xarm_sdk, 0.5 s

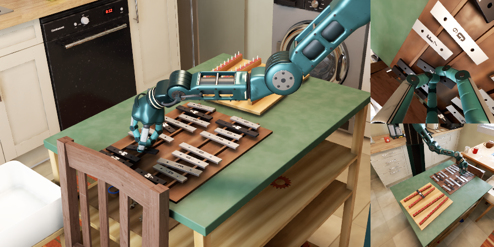R 457 476 37, 19 22 -96, -79 -55 -28, 11, tips 0 9 143, 14 8 152, -14 8 152. Base. Camera -758 879 802, 80 -36 -48, -43 -90 -5
arm.set_servo_cartesian([457.0, 475.6, 37.5, -163.6, 4.3, -53.9])
arm.set_gripper_position(62)
arm.move_thumb(0.0, 9.1, 142.7)
arm.move_index(14.2, 8.2, 151.9)
arm.move_middle(-13.6, 7.8, 152.2)
base.move(0.0, 0.0, 0.0)

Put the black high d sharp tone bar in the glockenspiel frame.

arm.set_servo_cartesian([468.8, 462.9, 83.3, -152.8, 2.7, -57.6])
arm.set_gripper_position(2)
arm.move_thumb(0.0, 9.1, 142.6)
arm.move_index(-9.8, -5.8, 135.8)
arm.move_middle(11.4, -6.2, 135.2)
base.move(0.1, 0.0, 0.0)
